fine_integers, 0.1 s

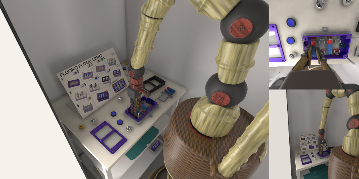R 403 -89 56, -1 0 -100, -34 -94 0, 17. Base. Camera 166 514 775, 29 -70 -66, -93 -38 0
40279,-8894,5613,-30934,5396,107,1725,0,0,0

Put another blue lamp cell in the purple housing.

40190,-8950,5474,-30962,5262,122,1019,1,-2,0
